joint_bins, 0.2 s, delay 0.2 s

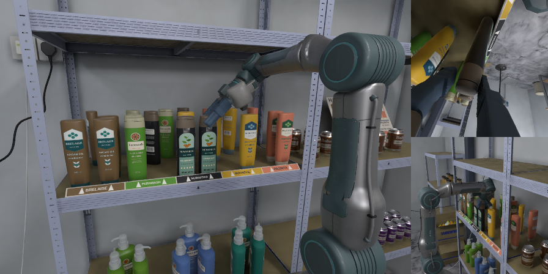R joints -2 -2 96 43 85 -91, 434 182 1210, 2 67 -74, -100 1 -1, 46. Torso joints 43. Base. Camera -295 415 1333, 93 -29 -22, -29 -96 1

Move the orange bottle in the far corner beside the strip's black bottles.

142 129 124 142 142 119 129 128 128 128 128
